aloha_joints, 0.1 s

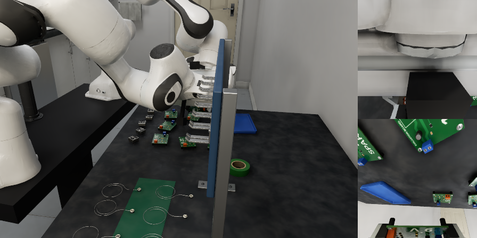R joints -42 46 59 130 -64 4 -14, 576 -74 897, 27 56 -78, -95 26 -14, 64. L joints 66 33 -39 107 80 58 52, 585 -63 934, -9 -68 -72, -96 26 -14, 25. Camera 719 -968 1274, -20 88 -42, 97 23 1
[1.146, 0.568, -0.676, 1.870, 1.401, 1.010, 0.902, 0.31, -0.728, 0.801, 1.026, 2.273, -1.114, 0.077, -0.239, 0.80]

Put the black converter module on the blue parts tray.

[1.147, 0.542, -0.707, 1.887, 1.385, 1.021, 0.919, 0.00, -0.665, 0.739, 0.975, 2.273, -1.091, 0.066, -0.121, 0.60]
